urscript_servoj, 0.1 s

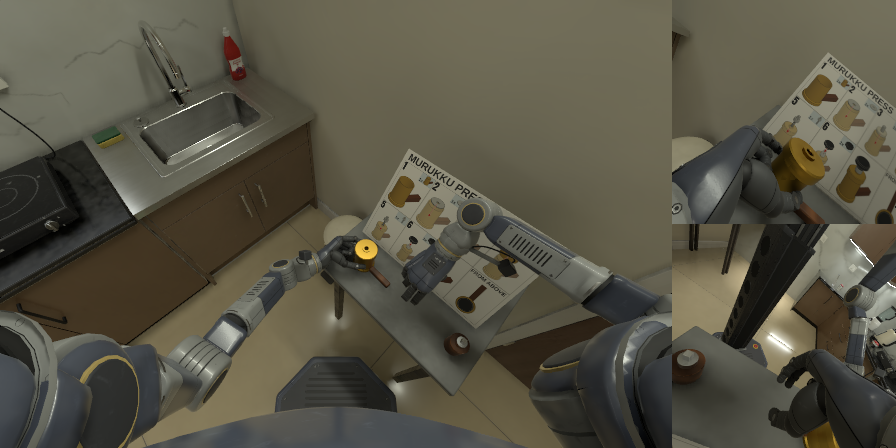R joints 67 59 -107 91 94 -83 -104, 320 -206 117, 0 0 -100, -64 77 0, 36, tips 15 21 125, 23 72 126, 6 73 125, -10 40 66, -21 39 60. L joints 16 14 -47 44 126 -43 -49, 451 -79 47, -16 -95 -25, -99 17 0, 34, tips 16 -13 125, 16 -79 125, 6 -45 63, -10 -43 56, -22 -42 51. Torso joints 704. Base. Head 0 57. Camera 103 -1 762, 54 0 -84, 0 -100 0
servoj([1.1774, 1.0248, -1.8593, 1.5963, 1.6452, -1.4530, -1.8107]) # right
rq_move(159) # right
set_thumb([0.015, 0.021, 0.125]) # right
set_index([0.023, 0.072, 0.126]) # right
set_middle([0.006, 0.073, 0.125]) # right
set_ring([-0.010, 0.040, 0.066]) # right
set_little([-0.021, 0.039, 0.060]) # right
servoj([0.2858, 0.2528, -0.8124, 0.7742, 2.1924, -0.7527, -0.8499]) # left
rq_move(164) # left
set_thumb([0.016, -0.013, 0.125]) # left
set_index([0.016, -0.079, 0.125]) # left
set_middle([0.006, -0.045, 0.063]) # left
set_ring([-0.010, -0.043, 0.056]) # left
set_little([-0.022, -0.042, 0.051]) # left
set_torso([0.704])
set_base([0.000, 0.000, 0.0000])
set_head([0.0011, 0.9995])

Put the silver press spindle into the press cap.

servoj([1.2908, 1.0702, -1.9515, 1.6638, 1.6228, -1.5160, -1.9709]) # right
rq_move(158) # right
set_little([-0.022, 0.039, 0.060]) # right
servoj([0.2821, 0.2537, -0.8116, 0.7724, 2.1956, -0.7500, -0.8500]) # left
rq_move(205) # left
set_thumb([0.019, -0.039, 0.120]) # left
set_index([0.018, -0.055, 0.120]) # left
set_middle([0.006, -0.045, 0.062]) # left
set_little([-0.021, -0.041, 0.051]) # left
set_base([0.000, 0.000, -0.0003])
